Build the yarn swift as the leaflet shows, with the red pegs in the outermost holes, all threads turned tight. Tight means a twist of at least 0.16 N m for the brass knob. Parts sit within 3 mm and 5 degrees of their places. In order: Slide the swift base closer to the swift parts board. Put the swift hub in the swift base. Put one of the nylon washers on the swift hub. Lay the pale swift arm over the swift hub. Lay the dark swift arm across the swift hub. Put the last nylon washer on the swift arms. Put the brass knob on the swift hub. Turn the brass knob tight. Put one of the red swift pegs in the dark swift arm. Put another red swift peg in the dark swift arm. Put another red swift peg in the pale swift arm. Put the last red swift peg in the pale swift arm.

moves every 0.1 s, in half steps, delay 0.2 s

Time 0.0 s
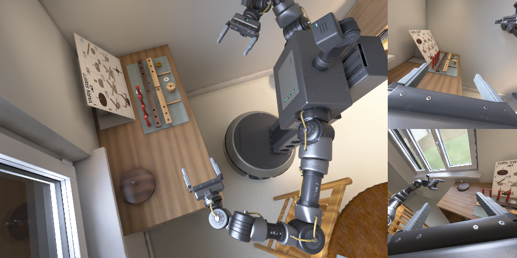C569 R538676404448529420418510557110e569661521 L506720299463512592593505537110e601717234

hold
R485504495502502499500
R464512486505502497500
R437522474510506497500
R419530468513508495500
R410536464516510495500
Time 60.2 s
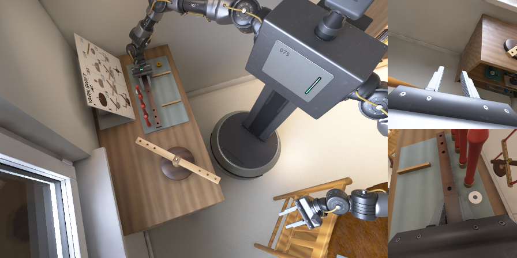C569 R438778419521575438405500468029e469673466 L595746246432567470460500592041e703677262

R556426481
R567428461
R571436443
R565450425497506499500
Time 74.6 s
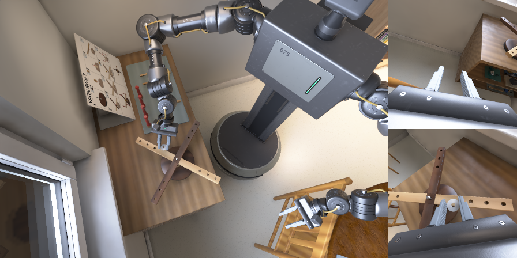C569 R471751322487574434402500519028e459677426 L595746246432567470460500592041e703677262

R537496488
hold
R501500502
hold
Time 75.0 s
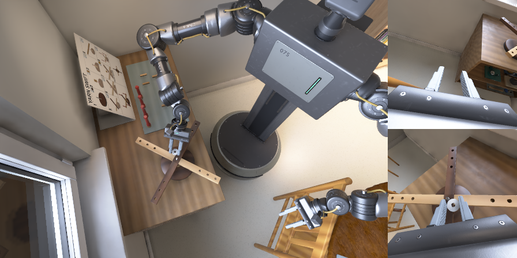C569 R482751318485574435403500523028e459679416 L595746246432567470460500592041e703677262

hold
R503494482500502500500
R509492467
R510502462
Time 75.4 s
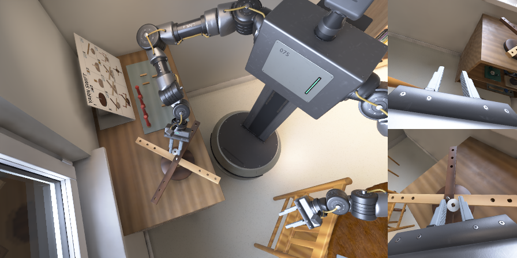C569 R482751318485574435403500523028e459679416 L595746246432567470460500592041e703677262

R507516473
R505522485
R501522497
R500514500
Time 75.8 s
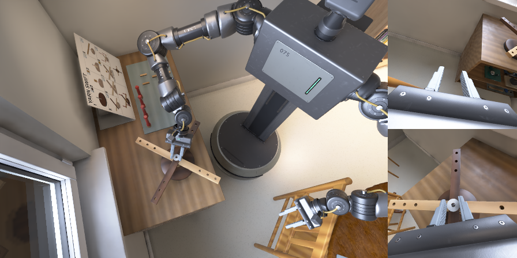C569 R483752311484574435403500523028e460681410 L595746246432567470460500592041e703677262

hold
hold
hold
R501514502
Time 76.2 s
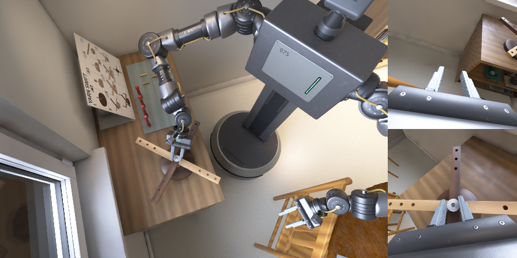C569 R483754311484574435403500523028e461683409 L595746246432567470460500592041e703677262

R501526502
R500522500
hold
R500502500
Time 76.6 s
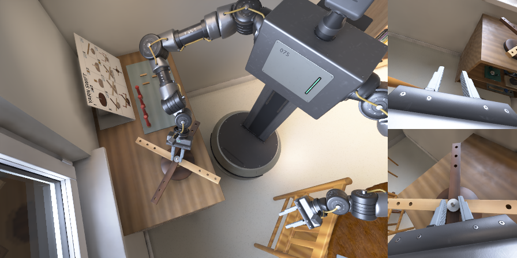C569 R484758311484574435403500523028e462684409 L595746246432567470460500592041e703677262

hold
hold
R498500501500500500512
hold
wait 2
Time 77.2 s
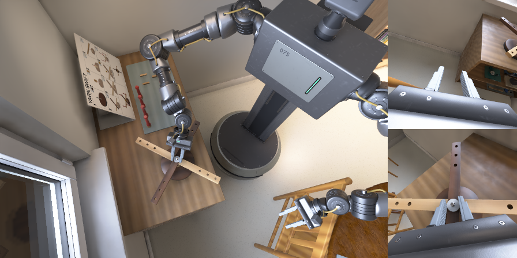C569 R484758311484574435403500523028e462685409 L595746246432567470460500592041e703677262

hold
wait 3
R504480511500500500505
R504460523
R492444535502498499500
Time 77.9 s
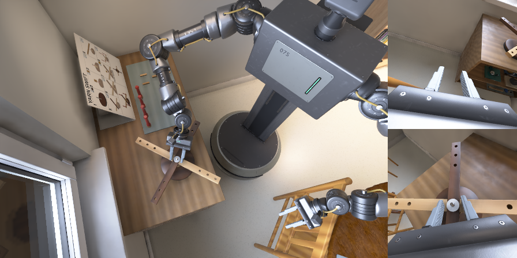C569 R484758311484574435403500523040e462685409 L595746246432567470460500592041e703677262

R476442546506496499500
R462444566508492498500e481434562
R455452586512490497500
R453462602514490496500
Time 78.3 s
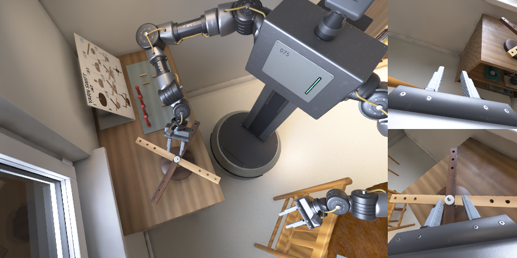C569 R481747319486576436402500522045e459678415 L595746246432567470460500592041e703677262

R455472609514490496500
R458480615515488498500
R461486615517488497500
R463490616518486499500
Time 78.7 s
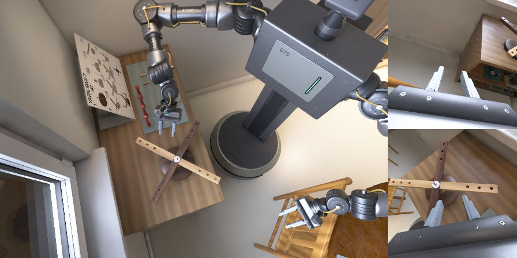C569 R472740339491581442401500515045e457666434 L595746246432567470460500592041e703677262

R463494616518486499500
R464498618520486498500
R465500620520486498500
R468502620521486500500
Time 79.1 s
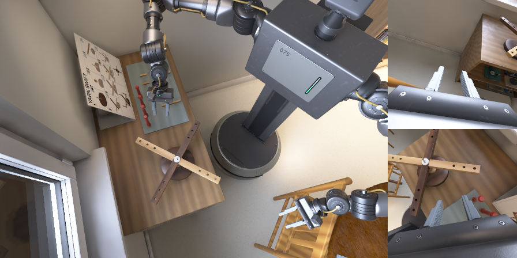C569 R464738363497588452400499505045e461660453 L595746246432567470460500592041e703677262

R468504620521486500500
R470506619519486501500
R471510621519486501500
R473514620520486502500
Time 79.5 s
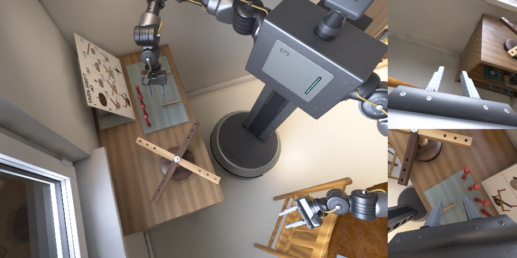C569 R458738387502593464400500495045e468656468 L595746246432567470460500592041e703677262

R475516621520486502500
R476518618518486503500
R477520620518488503500
R480524620518488503500e529496534
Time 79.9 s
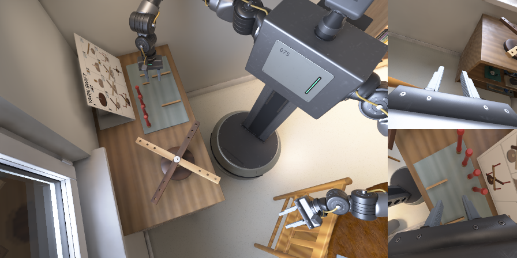C569 R453741412503597477401500485045e475654479 L595746246432567470460500592041e703677262

R484530620518488503500e530498531
R488536618516488504500e527500531
R492540613514490504500e528498528
R501550606514490504500
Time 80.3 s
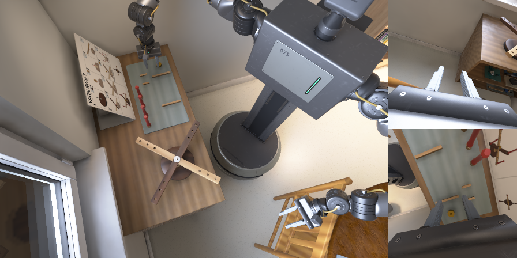C569 R449746436503599489403500477045e481653486 L595746246432567470460500592041e703677262

R511560598514490504500
R519560572509492504500
R521552544506496503500
R516532519504498502500
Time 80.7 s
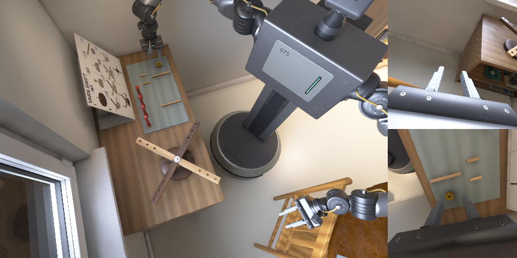C569 R450757457501600498405500470045e486652491 L595746246432567470460500592041e703677262

R507512505
hold
hold
hold
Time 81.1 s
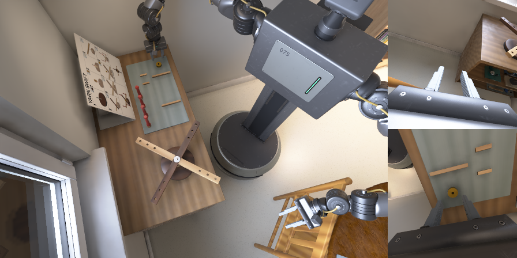C569 R452763461500600500405500468045e487652491 L595746246432567470460500592041e703677262

hold
hold
R499500498
hold
R499500498
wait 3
R500524500
R499548498
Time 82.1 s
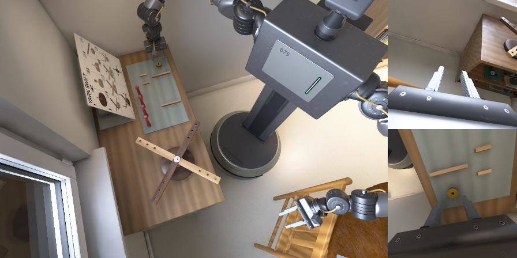C569 R452763460500600500405500468045e486652491 L595746246432567470460500592041e703677262

R497562499
R497562499500498500500
R500552500
R503538501
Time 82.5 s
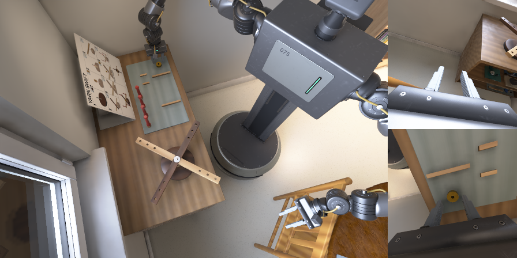C569 R452771460500600500405500468045e482654487 L595746246432567470460500592041e703677262

R503520501500500500500
R500506500
hold
hold
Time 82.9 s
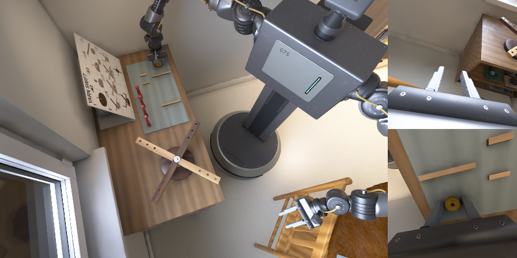C569 R452779460500600500405500468045e478657483 L595746246432567470460500592041e703677262

R500500500500500500460
R500500500500500500460
R500500500500500500460
R500500500500500500460
R500500500500500500469
hold
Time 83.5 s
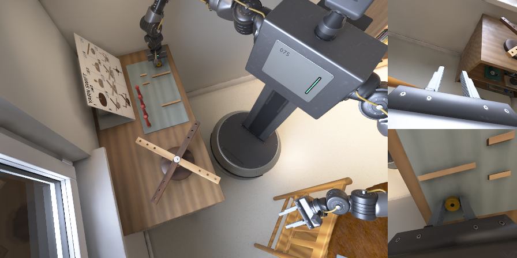C569 R452779460500600500405500468030e478657482 L595746246432567470460500592041e703677262

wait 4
R496478498
R490454490
R479436468500498500500
R471432443500496500500
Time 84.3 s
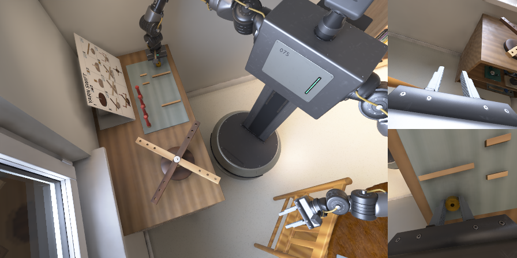C569 R451777460500600500405500468030e479657483 L595746246432567470460500592041e703677262

R476440419502494499500
R483450403502494499500
R493462393500492500500
R501470391500492500500
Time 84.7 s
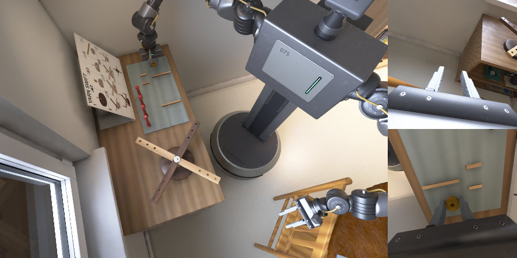C569 R447764448500600500406500465030e479655484 L595746246432567470460500592041e703677262

R511478392500494500500
R514482388500494500500e455510431
R515486387500492500500e454506420
R517488386500490500500
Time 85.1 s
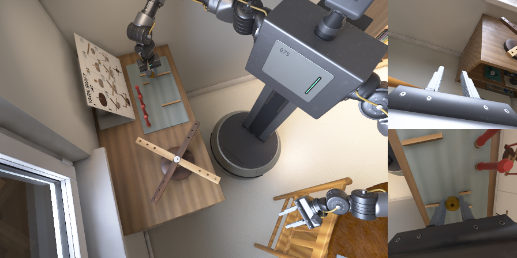C569 R447758425500600500408500461030e472657474 L595746246432567470460500592041e703677262

R520492391500492500500
R523492389499492498500
R524494391499492498500
R525494388500492500500
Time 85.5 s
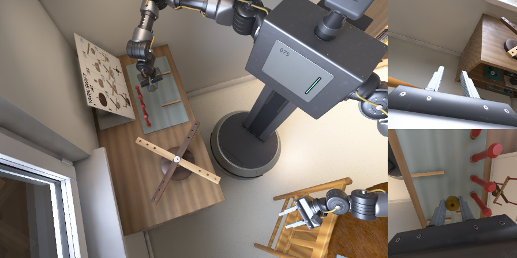C569 R451756403500600500411500455030e463659457 L595746246432567470460500592041e703677262

R528496389500490500500e477504397
R531494390500490500500e483498394
R532494391498492501500
R534496392498492501500
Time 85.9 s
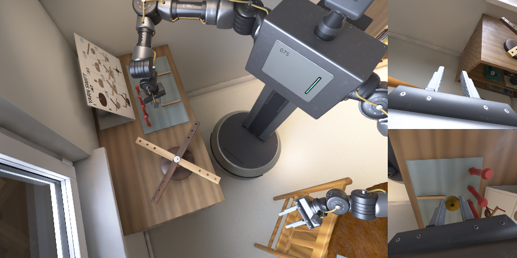C569 R456755380500600500414500449030e457661438 L595746246432567470460500592041e703677262

R535496394500492500500
R536496396500492500500
R539496396500492500500e514496392
R542496397500492500500e520484391
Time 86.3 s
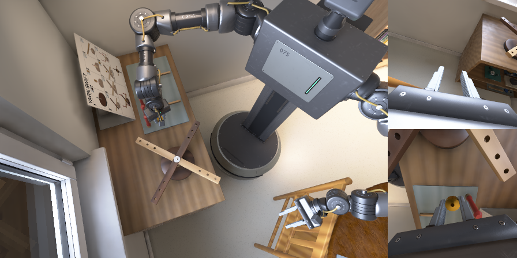C569 R463754358500600500417500445030e456661416 L595746246432567470460500592041e703677262

R544494396498494501500e526486390
R546492397498494501500
R550490399500494500500
R550490404500494500500
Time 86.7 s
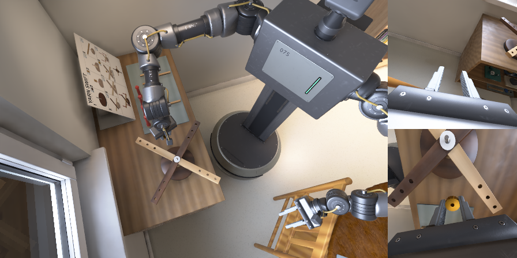C569 R471754337500600500419500441030e460660394 L595746246432567470460500592041e703677262

R543490422
R536490442498496501500e531488445
R520494470e518484467
Re506490487
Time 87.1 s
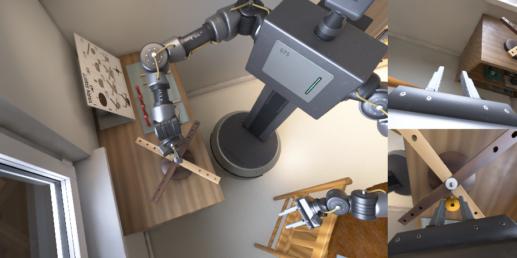C569 R481752319500600500421500438030e468660375 L595746246432567470460500592041e703677262

hold
R499498503
hold
hold
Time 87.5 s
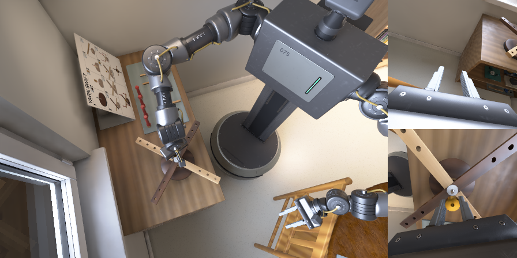C569 R482751317500600500422500437030e470658371 L595746246432567470460500592041e703677262

R507498484
R513500471
R513510474
R506520490
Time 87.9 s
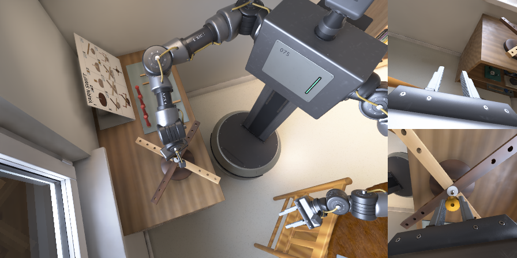C569 R483751315500600500422500437030e471658370 L595746246432567470460500592041e703677262

R500524500
R498522501
R500514500
hold
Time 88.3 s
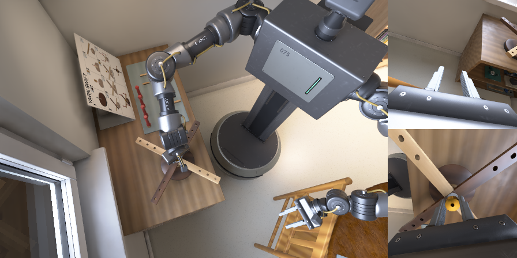C569 R484755312500600500422500437030e473660367 L595746246432567470460500592041e703677262

hold
R500502500500546500500
R500502500500592500500
R500502500500616500500e499514503
